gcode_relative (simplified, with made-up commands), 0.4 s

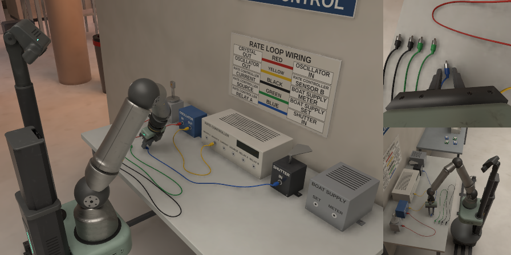R 410 276 26, -11 47 -87, 97 22 0, 25. Base. Camera -281 -996 846, 53 71 -46, 80 -60 0

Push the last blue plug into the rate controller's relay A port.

G91 G1 X-0.5 Y4.2 Z-8.7
